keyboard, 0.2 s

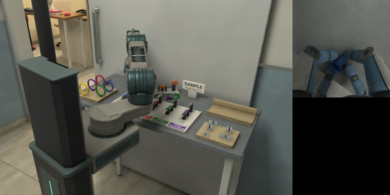R -77 662 1554, 0 100 0, -85 0 52, 29, tips 0 -24 157, 23 0 159, 0 24 158, -27 0 160. Base. Camera 682, 0 45 89, 100 -1 0

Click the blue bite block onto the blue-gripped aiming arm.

> r6 x1
